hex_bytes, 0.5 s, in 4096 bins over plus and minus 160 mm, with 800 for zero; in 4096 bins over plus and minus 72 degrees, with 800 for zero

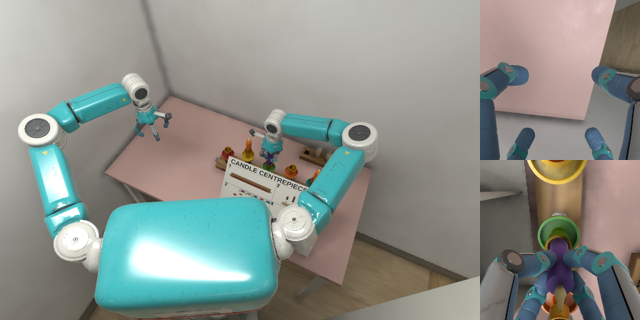R 124 974 647, -1 100 0, 95 1 32, 16, tips 0 -14 122, 13 0 123, 0 15 123, -16 0 123. L -329 842 680, 0 100 1, 45 1 -89, 78, tips 0 45 123, 45 0 123, 0 -45 123, -45 0 123. Base. Camera 1177, 0 84 54, 100 0 0

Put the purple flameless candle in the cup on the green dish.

7F08058177F57F5800D8280070B87E9618008D18009568D36A38008D180080080080080080061C800800800800800800800800800800800800800800800
